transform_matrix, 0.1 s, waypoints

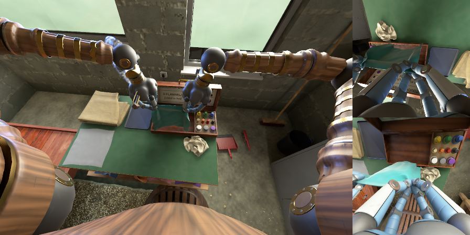R 520 -33 1143, -1 21 -98, -71 -69 -14, 0, tips 0 -10 180, 11 -1 182, 1 9 179, -12 4 179. L 520 152 1144, 0 -21 -98, -70 70 -15, 0, tips 0 9 182, 12 2 183, -2 -9 183, -14 -3 181. Camera 105 4 1708, 53 4 -85, 7 -100 0
right matrix: 0.706 -0.708 -0.007 0.520 -0.691 -0.691 0.212 -0.033 -0.155 -0.145 -0.977 1.143; gripper: 0.000; thumb: 0.000 -0.010 0.180; index: 0.011 -0.001 0.182; middle: 0.001 0.009 0.179; ring: -0.012 0.004 0.179
left matrix: -0.713 -0.701 0.003 0.520 -0.686 0.697 -0.210 0.152 0.144 -0.152 -0.978 1.144; gripper: 0.000; thumb: 0.000 0.009 0.182; index: 0.012 0.002 0.183; middle: -0.002 -0.009 0.183; ring: -0.014 -0.003 0.181

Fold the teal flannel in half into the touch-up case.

right matrix: 0.702 -0.712 -0.007 0.520 -0.696 -0.687 0.210 -0.037 -0.154 -0.143 -0.978 1.132; thumb: 0.000 0.004 0.172; index: -0.012 0.000 0.169; middle: 0.000 -0.009 0.169; ring: 0.005 0.000 0.169
left matrix: -0.713 -0.702 0.001 0.521 -0.685 0.696 -0.214 0.147 0.150 -0.154 -0.977 1.132; thumb: 0.000 -0.022 0.160; index: -0.031 0.000 0.150; middle: 0.000 0.036 0.151; ring: 0.026 0.000 0.151
